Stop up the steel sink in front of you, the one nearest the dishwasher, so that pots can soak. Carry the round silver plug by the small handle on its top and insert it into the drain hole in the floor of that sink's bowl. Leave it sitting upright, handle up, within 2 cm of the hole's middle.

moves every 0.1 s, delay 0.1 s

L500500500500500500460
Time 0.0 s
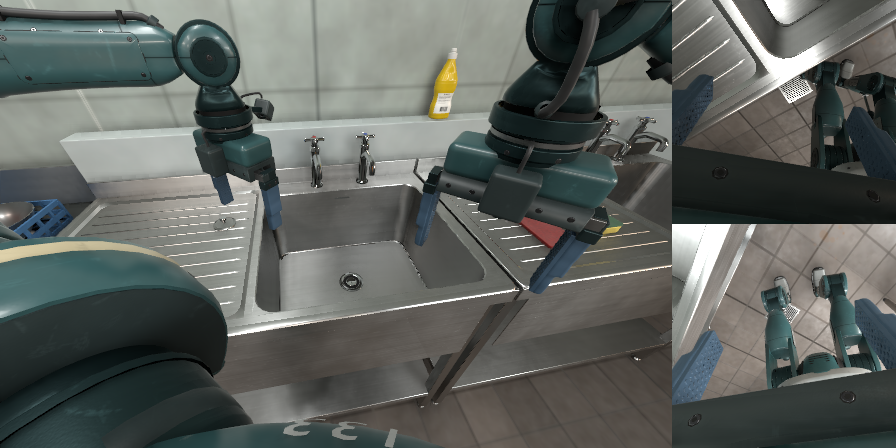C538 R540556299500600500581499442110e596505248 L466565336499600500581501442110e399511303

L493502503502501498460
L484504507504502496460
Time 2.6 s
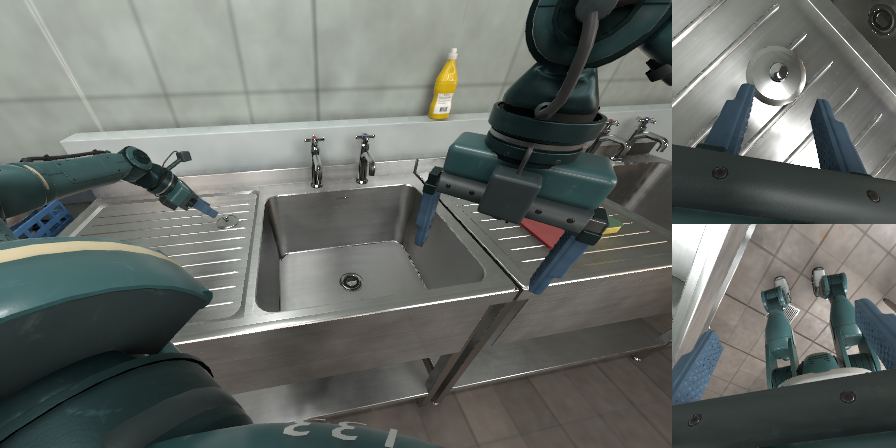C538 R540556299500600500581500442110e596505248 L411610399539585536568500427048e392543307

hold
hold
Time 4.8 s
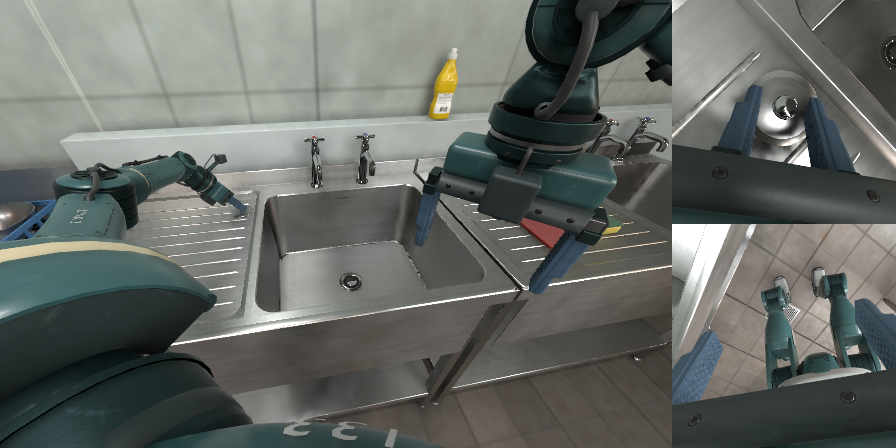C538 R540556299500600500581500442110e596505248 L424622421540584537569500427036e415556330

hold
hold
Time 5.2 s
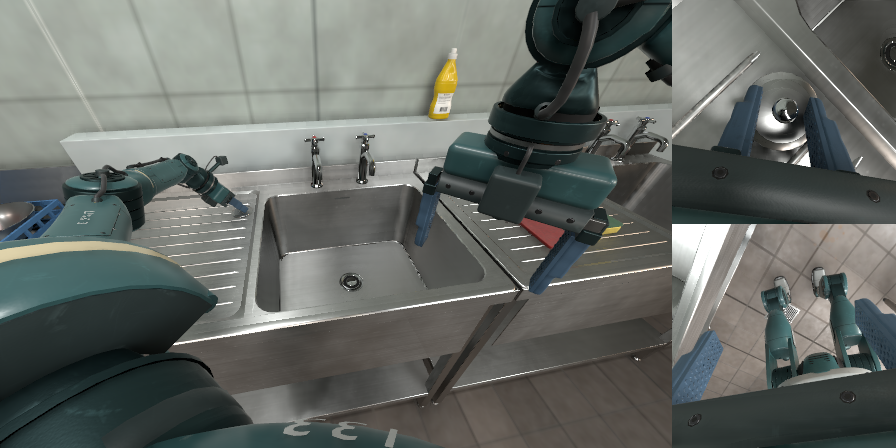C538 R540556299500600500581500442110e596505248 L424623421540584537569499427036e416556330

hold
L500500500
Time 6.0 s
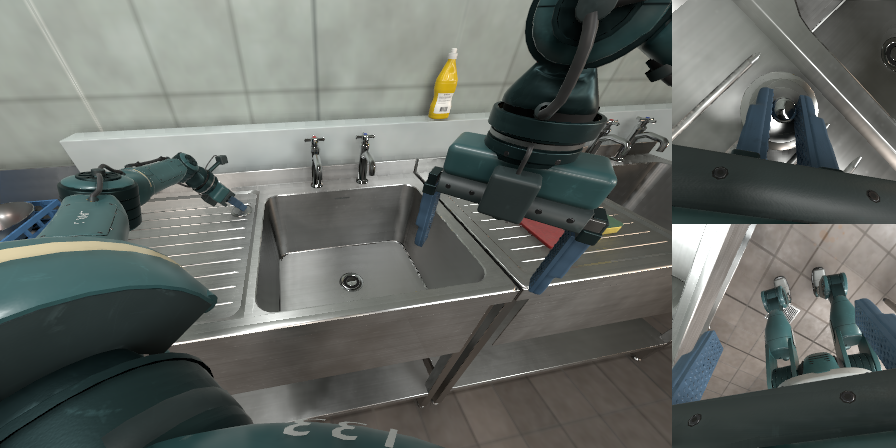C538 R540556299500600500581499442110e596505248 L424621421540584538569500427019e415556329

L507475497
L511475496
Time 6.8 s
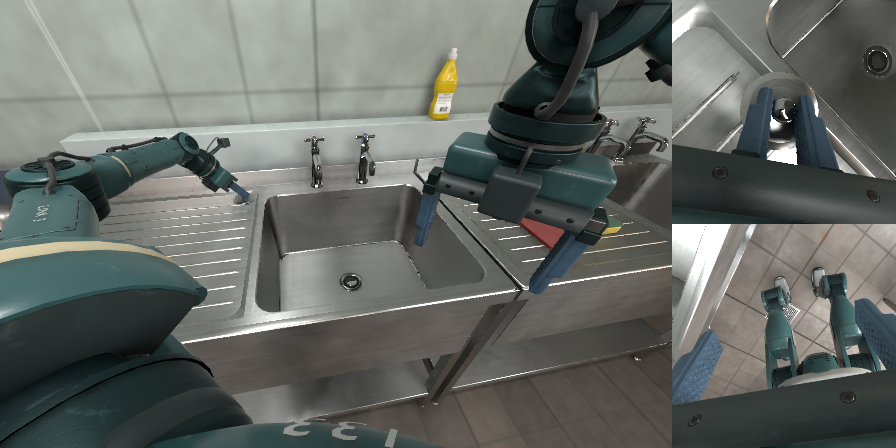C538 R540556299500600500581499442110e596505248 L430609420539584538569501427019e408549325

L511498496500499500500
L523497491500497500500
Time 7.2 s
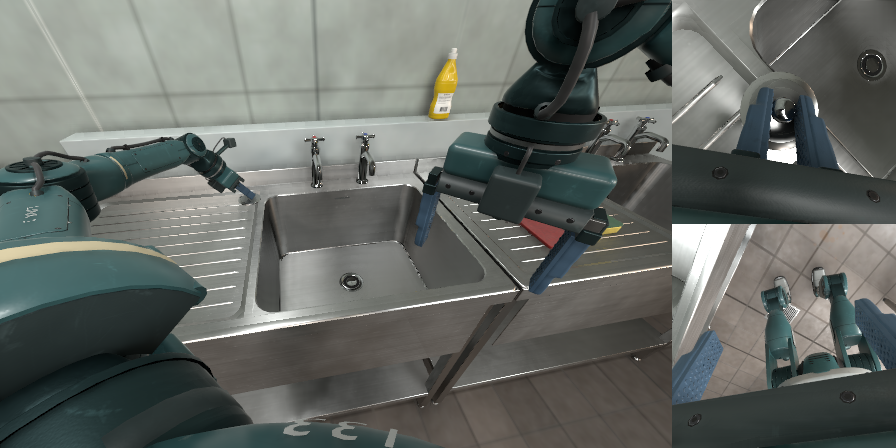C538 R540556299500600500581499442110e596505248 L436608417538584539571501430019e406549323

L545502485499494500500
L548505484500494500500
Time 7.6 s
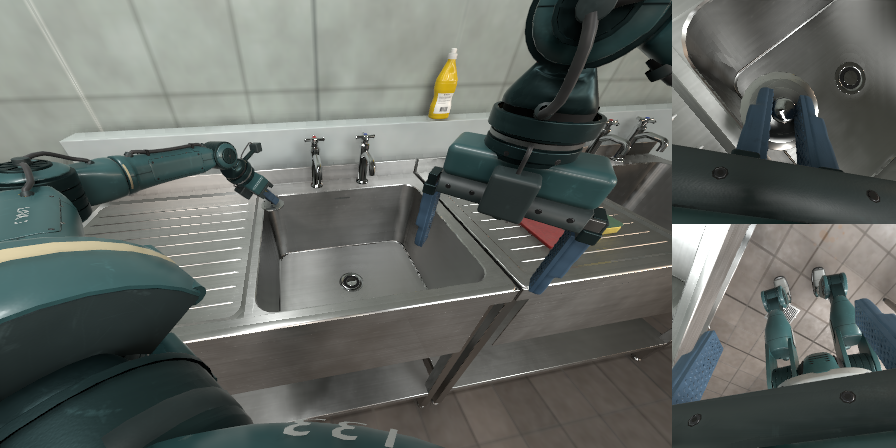C538 R540556299500600500581499442110e596505248 L457609411534584543577501436019e404548322

L549518487499493500500e515501514
L546521489500493500500e519504516
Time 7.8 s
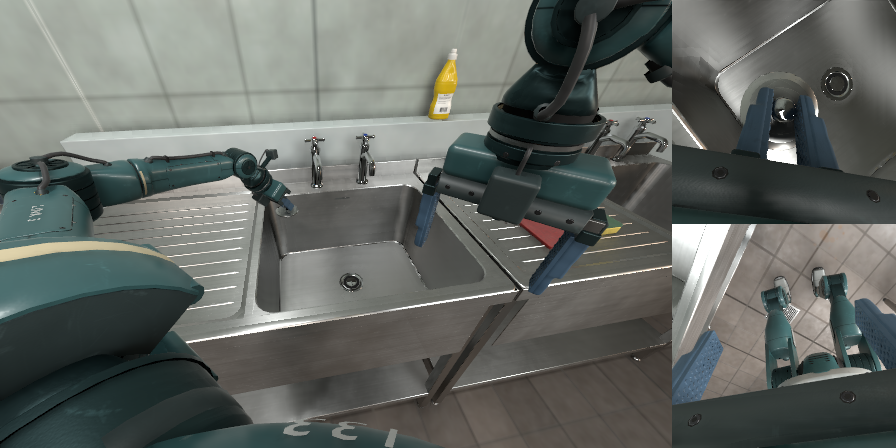C538 R540557299500600500581499442110e596505248 L468613408533584544580500440019e406549324

L544526489500493500500
L543530490499493500500
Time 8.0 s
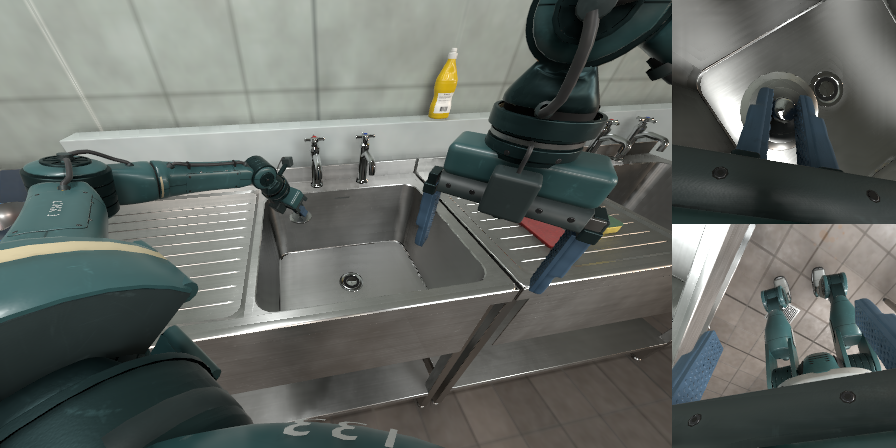C538 R540556299500600500581500442110e596505248 L480619405530584546583501445019e413550329

L540535491499493500500
L537538492500493499500
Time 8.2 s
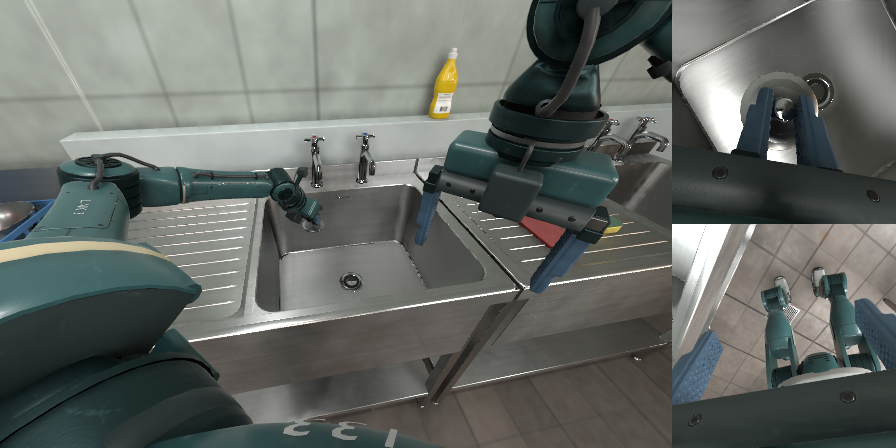C538 R540556299500600500581500442110e596505248 L487625403528584546585500448019e416551331

L533541493500493499500
L529544494500493500500
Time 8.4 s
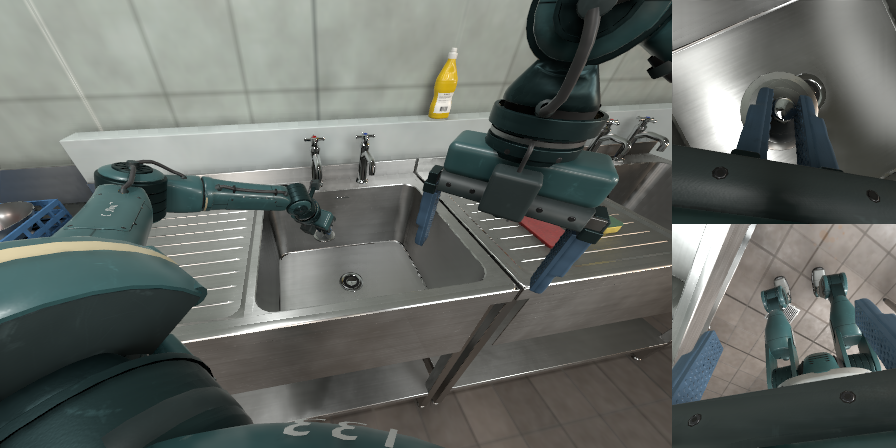C538 R540556299500600500581500442110e596504248 L495634401526584548588500452019e423555335

L525546495500493500500
L522547495500494500500e534525505
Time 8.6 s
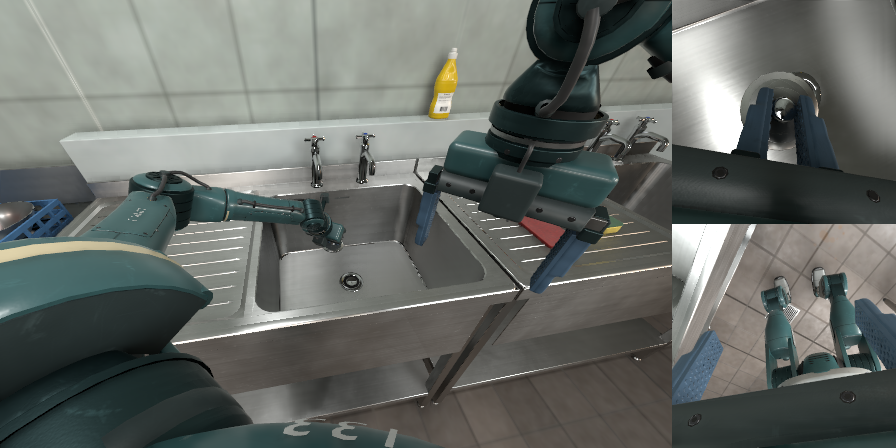C538 R540556299500600500581499442110e596504248 L502646400523584549591500458019e434563338

L516544496e530523502
L511539497e523521498
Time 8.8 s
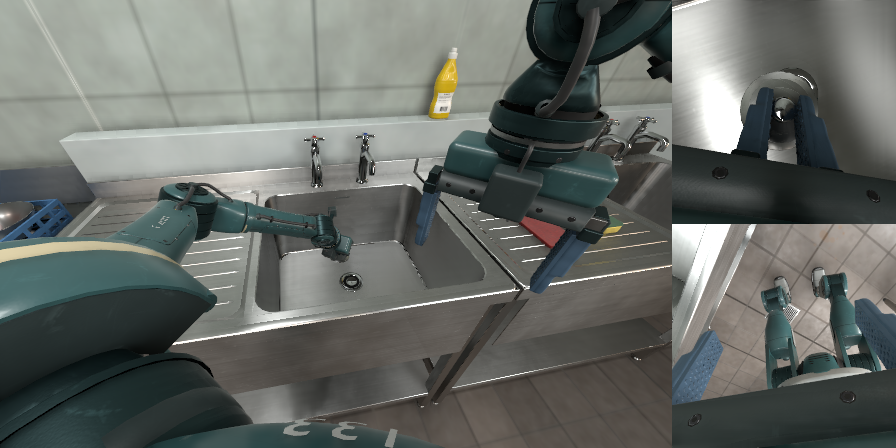C538 R540556299500600500581499442110e596504248 L506654399522584550592500460019e438566338

L507532497e518518497
L504523498
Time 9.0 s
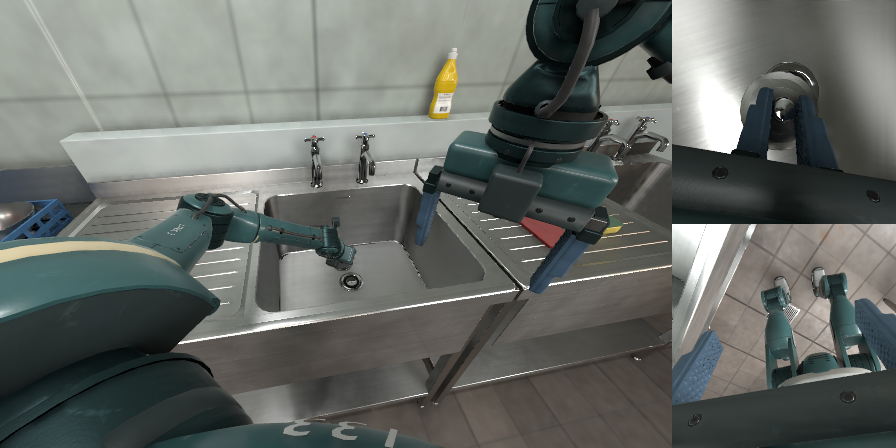C538 R540556299500600500581499442110e596505248 L508662398521584550592500460019e444571338

L501511500
L500503500
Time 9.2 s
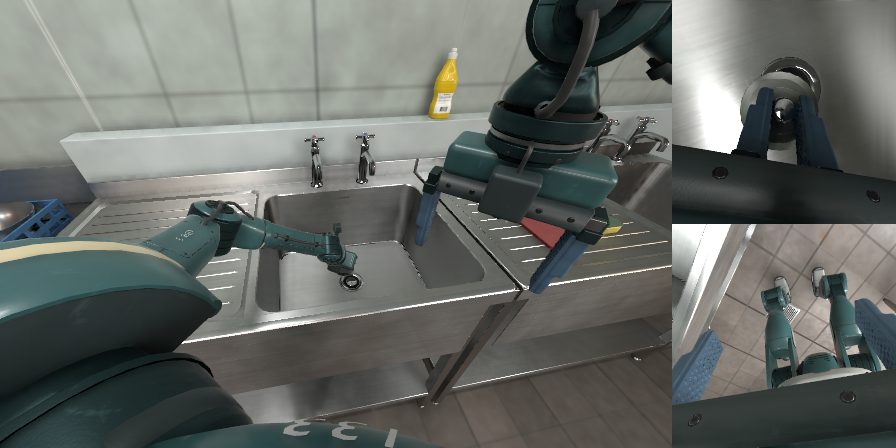C538 R540556299500600500581499442110e596505248 L508667397521584550592500460019e447574337

hold
hold
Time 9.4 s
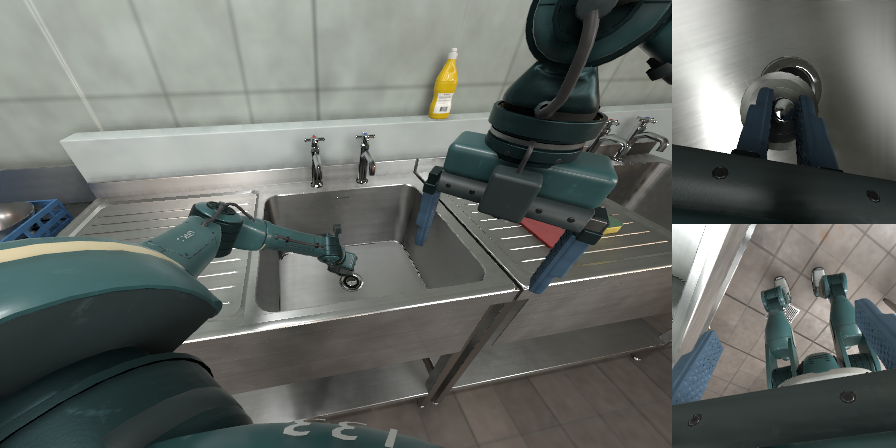C538 R540556299500600500581499442110e596505248 L508667398522584550592500460019e447575337

L500500500
R500505500e500505500 L500505500e500505500
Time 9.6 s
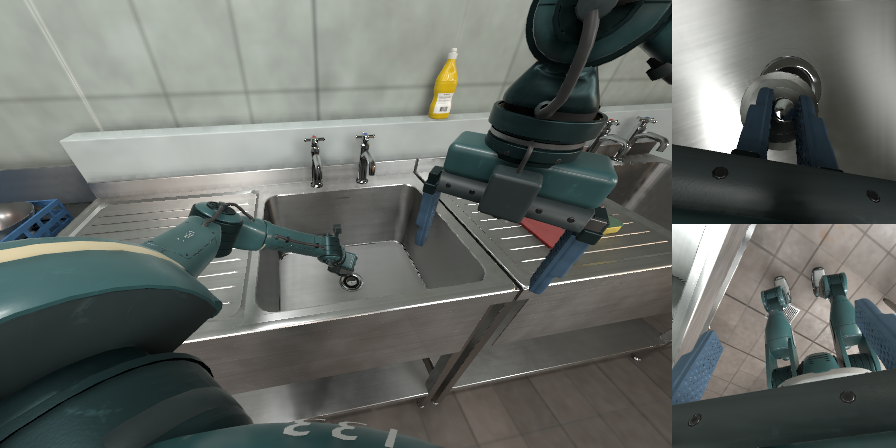C538 R540556299500600500581500442110e596505248 L508667398521584550592500460019e447575337

R500513500e500513500 L500513500e500513500
R500521500e500520500 L500520500e500520500
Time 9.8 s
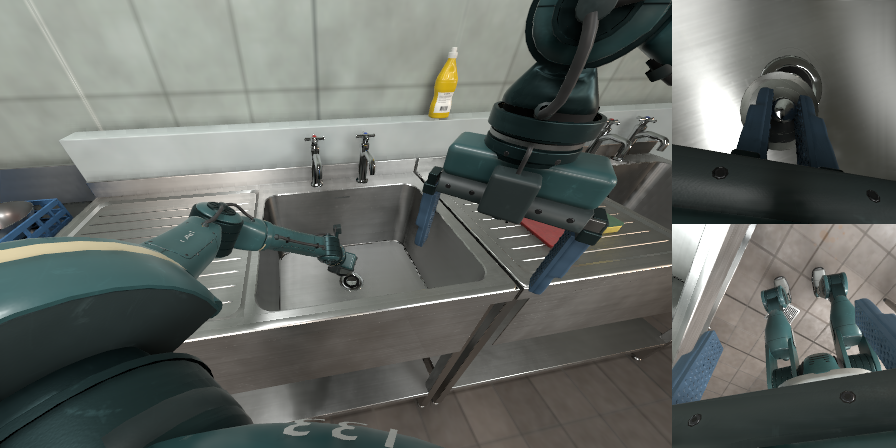C538 R540556299500600500581500442110e596504248 L509667398522584550592500460019e448574337

R500524500e500523500 L500523501e501523500
R500523500e500523500 L500523500e501523500
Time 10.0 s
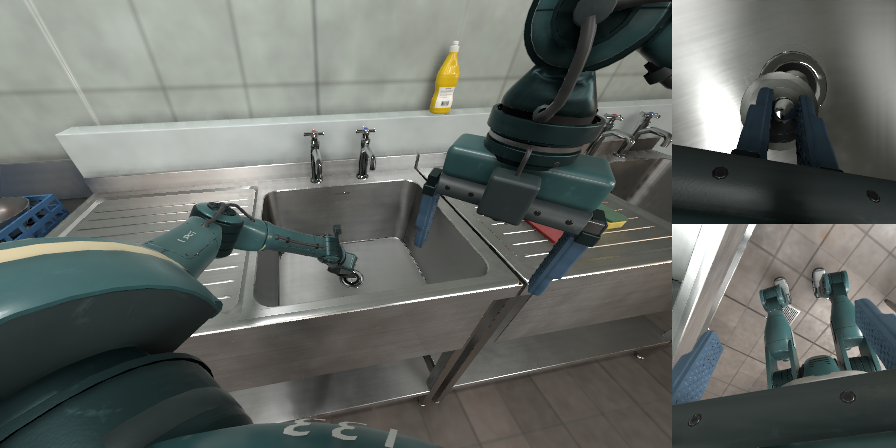C538 R540557299500600500581499442110e596505248 L508667398521584550592500460019e448575337

R500519500e500521500 L500519500e499520500
R500511500e499514500 L500511500e498513501
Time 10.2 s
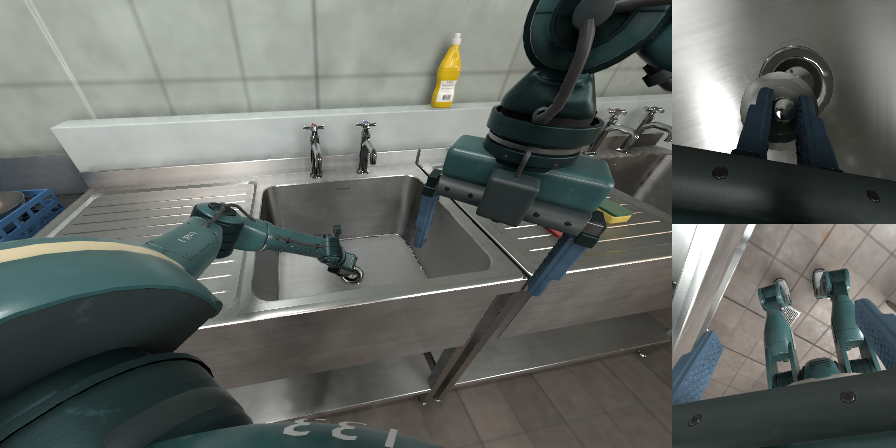C538 R540557299500600500581499442110e596504248 L509668397521584550592500460019e448574337

R500504500
L500500500
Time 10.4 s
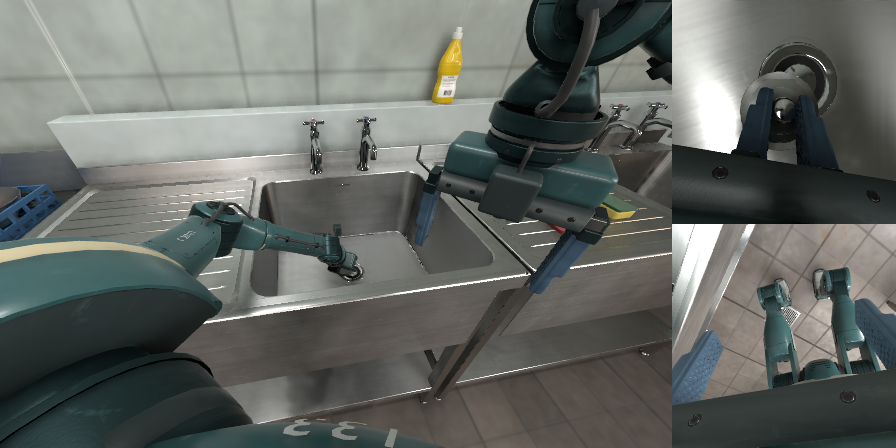C538 R540556299500600500581500442110e596504248 L508666398521584550592500460019e447574337

hold
hold
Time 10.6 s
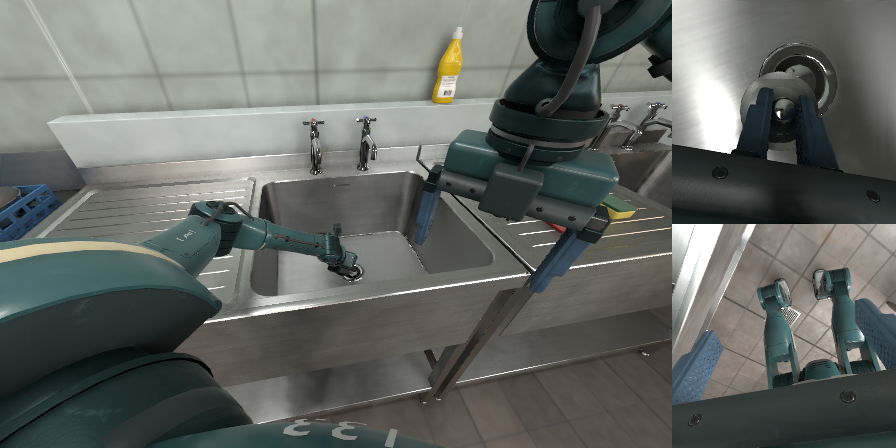C538 R540556299500600500581500442110e596505248 L509666398521584550592500460019e447574337

hold
L506504504
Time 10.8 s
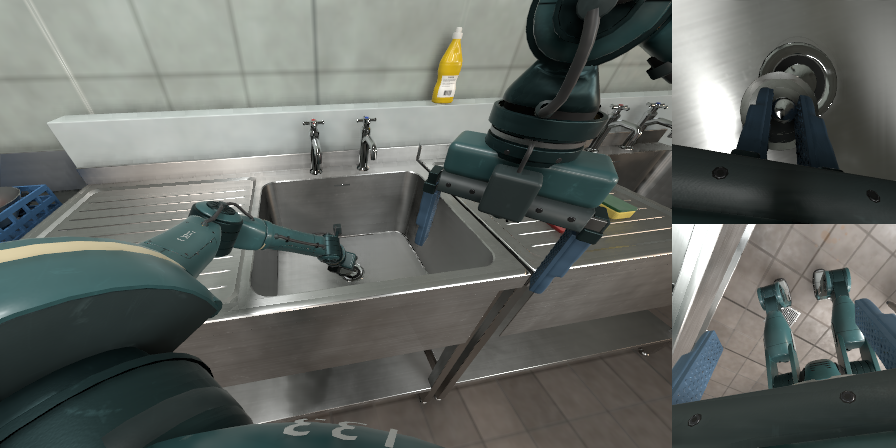C538 R540556299500600500581500442110e596505248 L508667398521584550592500460019e447574337

L512509509500499500500
L515514512
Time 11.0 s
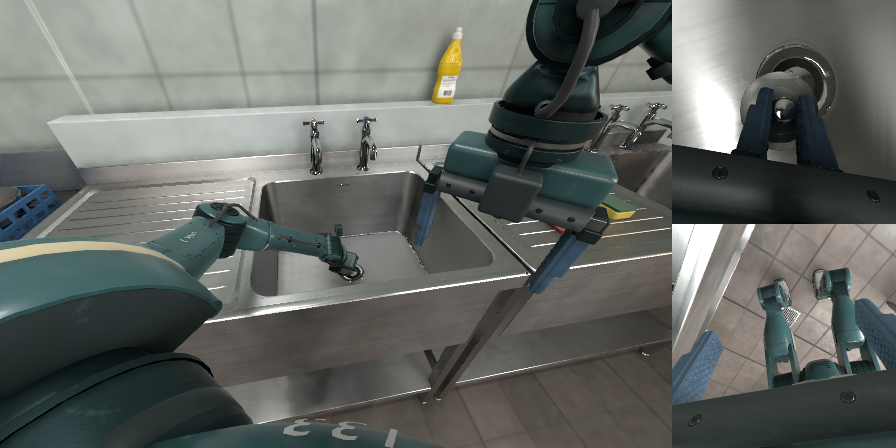C538 R540556299500600500581499442110e596505248 L510668399522584550592500460019e449575337

L514517512
L511517509
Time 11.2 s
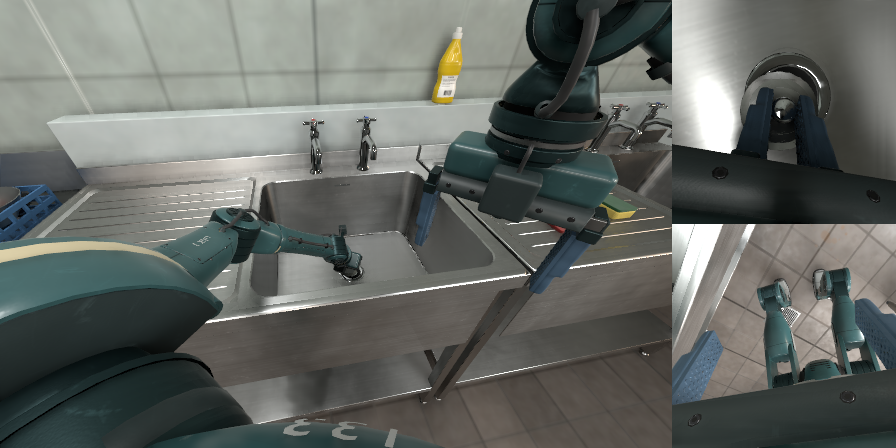C538 R540556299500600500581499442110e596505248 L514672402521584550592500461019e459579336

L507515505
L504511503
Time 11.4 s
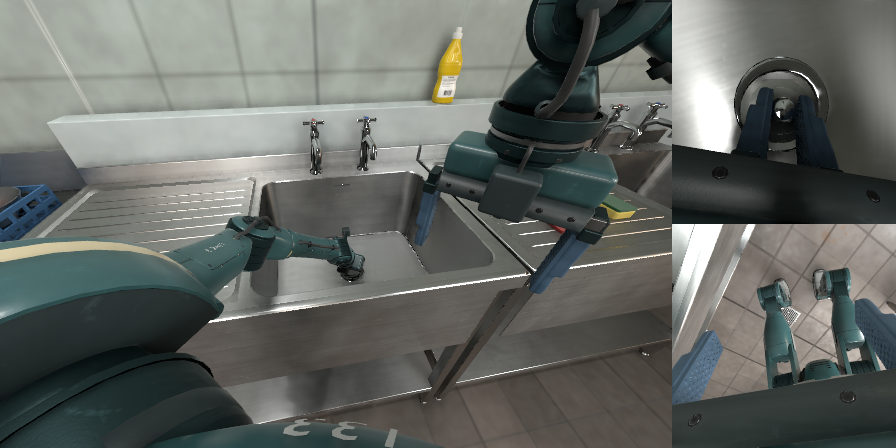C538 R540556299500600500581499442110e596505248 L516676404521584550592500461019e464582334

L502509502
L501506501
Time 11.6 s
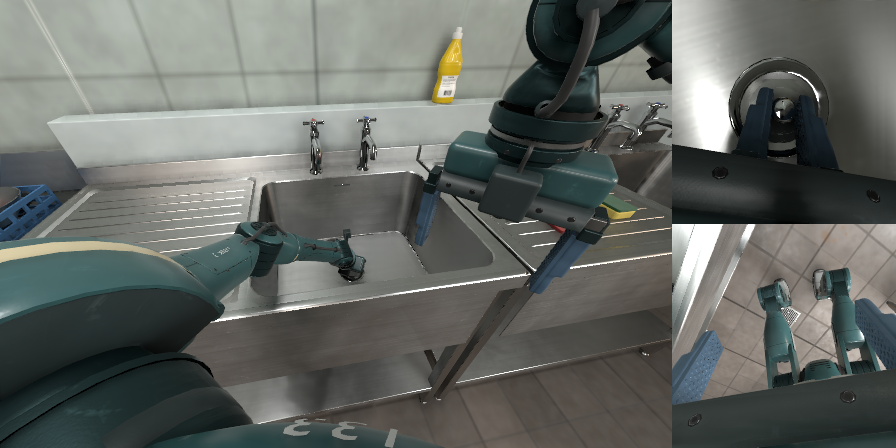C538 R540556299500600500581499442110e596505248 L516678404521584550592500461019e466584333

L500504500
hold
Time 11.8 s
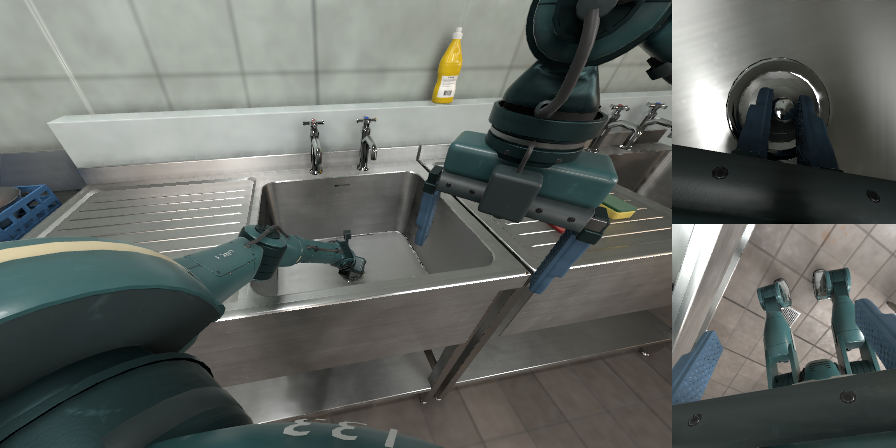C538 R540556299500600500581500442110e596505248 L517678404521584550592500461019e467584333

hold
L500503500500500500523
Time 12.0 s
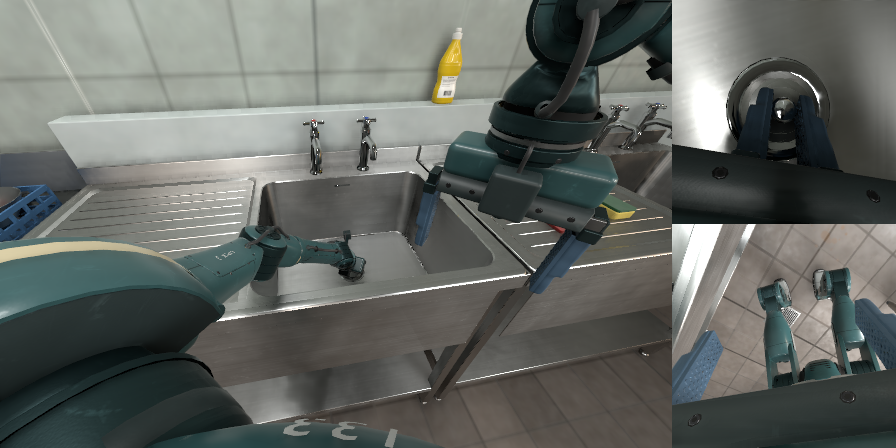C538 R540556299500600500581500442110e596505248 L517678404521584551592500461019e467585332

hold
hold
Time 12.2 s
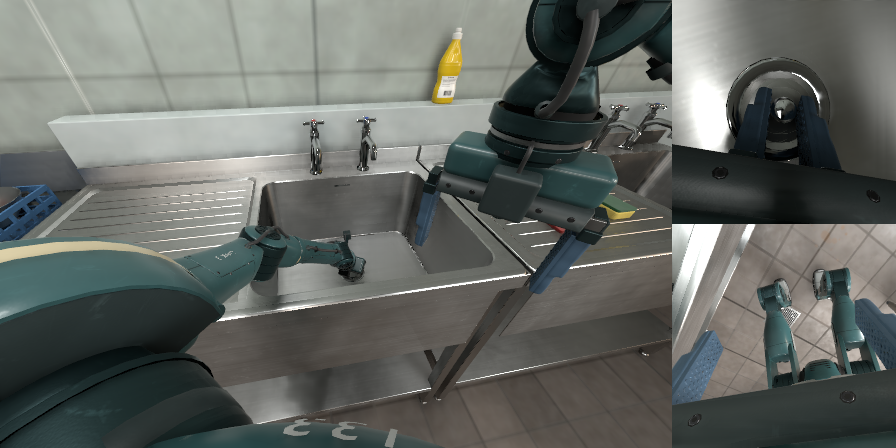C538 R540556299500600500581500442110e596505248 L517678404522583551592500461026e467585332

hold
hold
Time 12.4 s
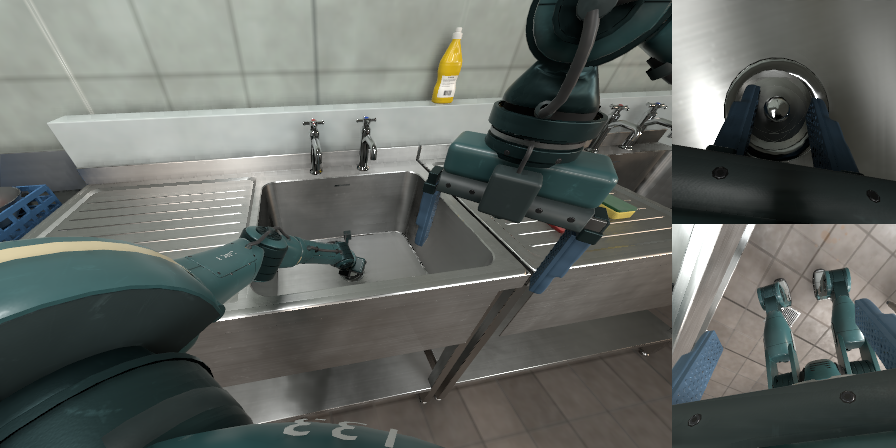C538 R540556299500600500581500442110e596505248 L517678404522583551592500461042e467585332

hold
L498500499
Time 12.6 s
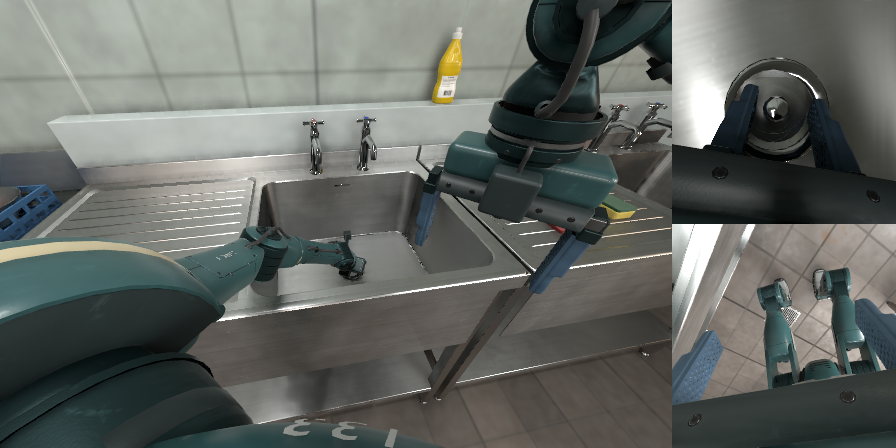C538 R540556299500600500581500442110e596505248 L517678404522583551592500461042e467585332

L498493498
L498484496
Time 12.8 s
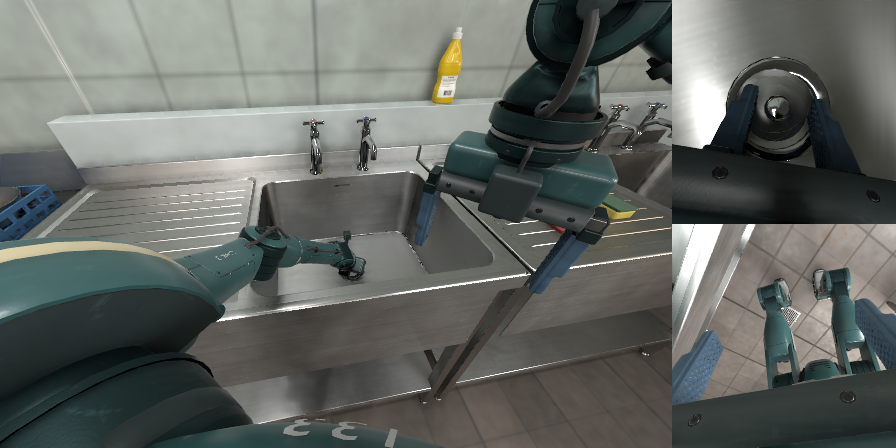C538 R540556299500600500581500442110e596505248 L516678404521584551592500461042e467585332

L497472493e473476513
L495463490
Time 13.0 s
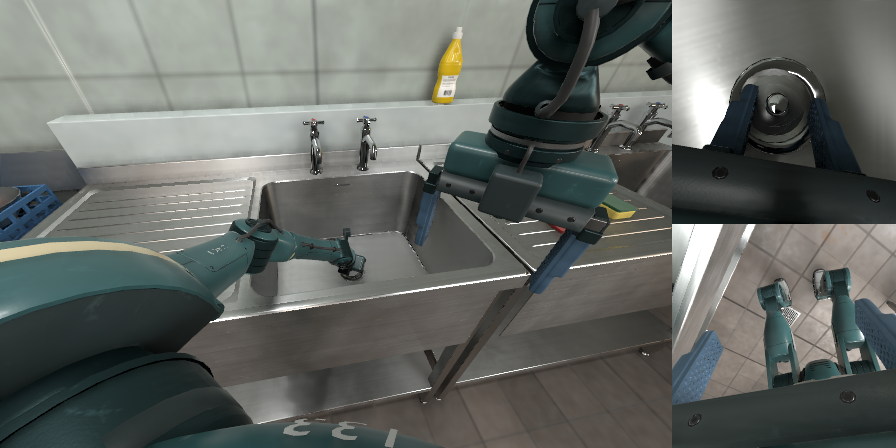C538 R540556299500600500581500442110e596505248 L516672402521584551592500461042e460579336

L494457489
L495454487
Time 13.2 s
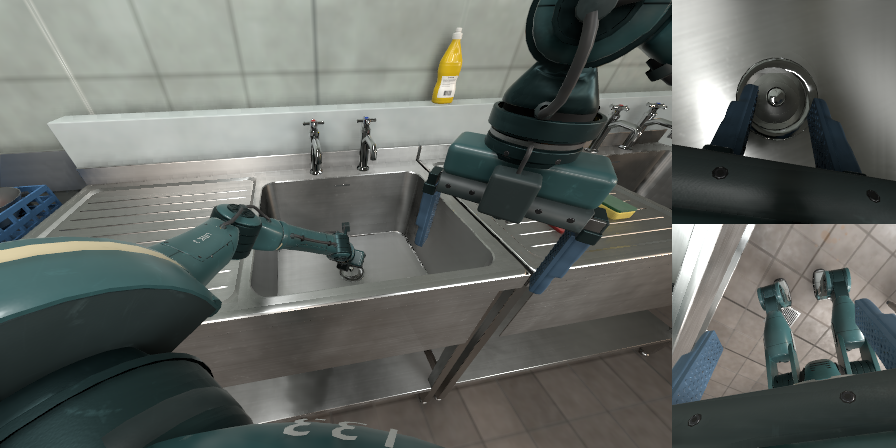C538 R540556299500600500581500442110e596505248 L515665400521583551592500461042e456576337

L495455487
L495458488
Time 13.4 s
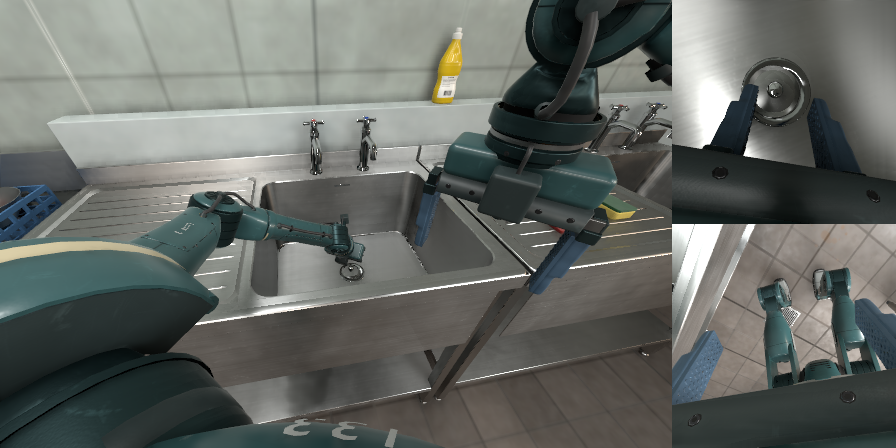C538 R540556299500600500581500442110e596505248 L514655398522583551592500461042e448570339

L495466490e482480502
L497475492
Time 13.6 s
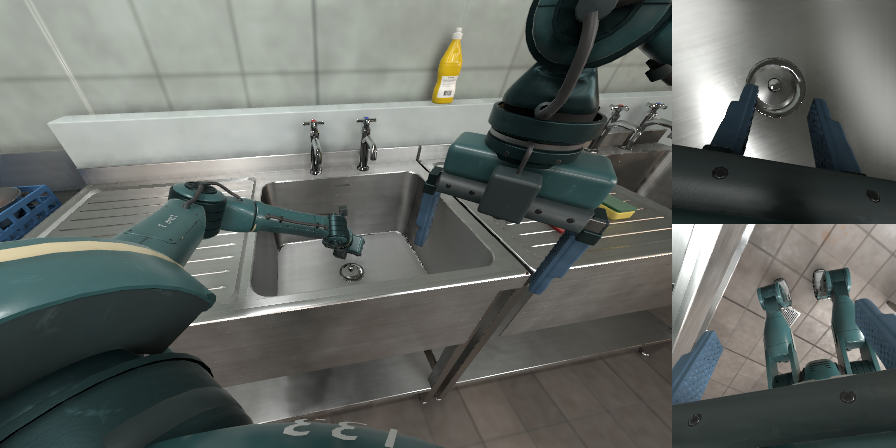C538 R540556299500600500581500442110e596505248 L513646395522583551592500461042e442566339

L499487495
L500496499
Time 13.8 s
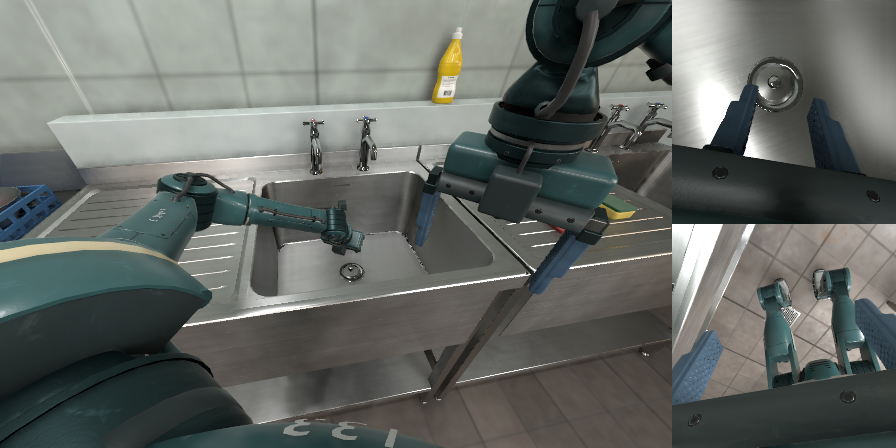C538 R540556299500600500581500442110e596505248 L512642394522584551592500461042e439562339

hold
hold
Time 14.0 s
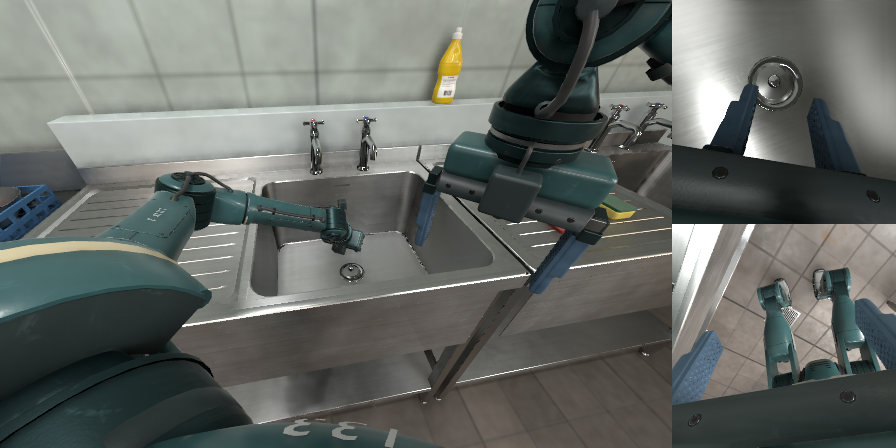C538 R540556299500600500581500442110e596505248 L512641394521584551592500461042e439562339

hold
L500500500
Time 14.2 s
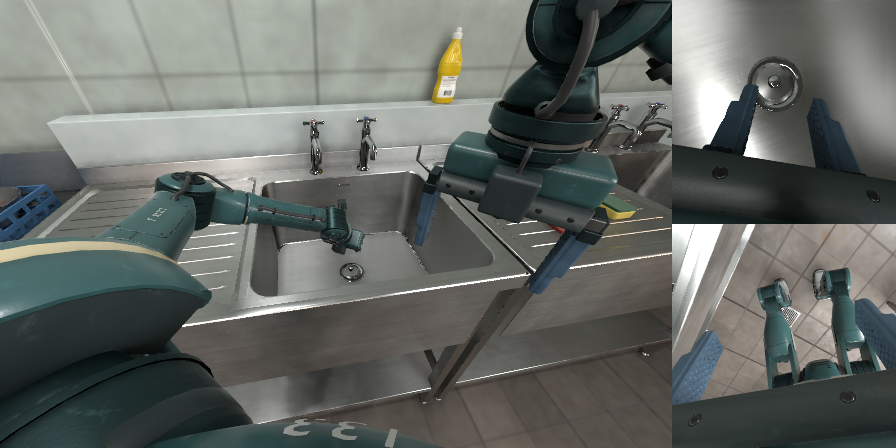C538 R540556299500600500581500442110e596505248 L512641394521584550592500461042e439562339

hold
hold
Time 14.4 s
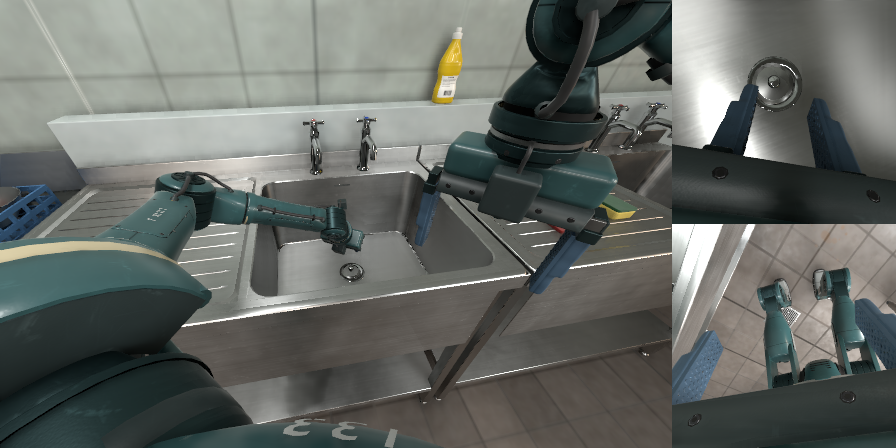C538 R540556299500600500581500442110e596505248 L512641394521584550592500461042e439562339

hold
hold
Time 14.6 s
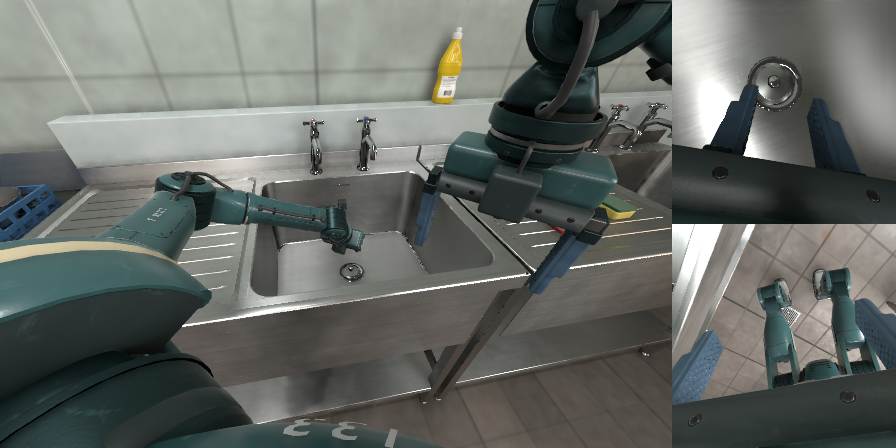C538 R540556299500600500581500442110e596505248 L512641394521584550592500461042e439562339

hold
hold
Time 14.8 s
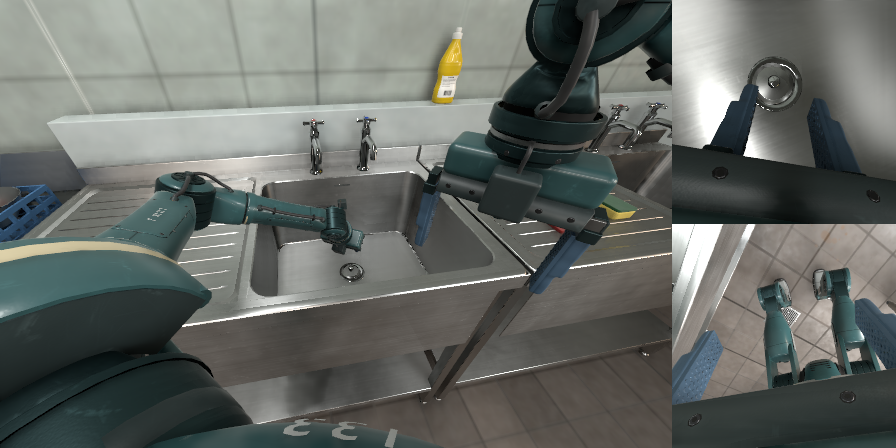C538 R540556299500600500581500442110e596505248 L512641394521584550592500461042e439562339

hold
hold
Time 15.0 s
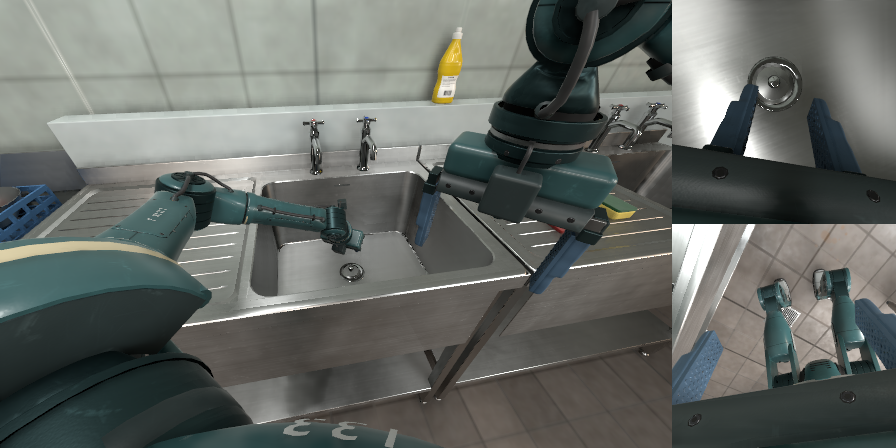C538 R540556299500600500581500442110e596505248 L512641394521584550592500461042e439562339

hold
hold
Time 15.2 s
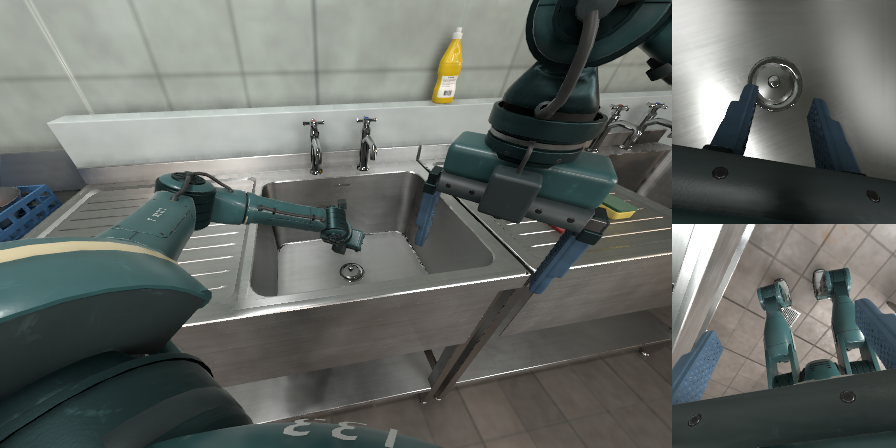C538 R540556299500600500581500442110e596505248 L512641394521584550592500461042e439562339

done
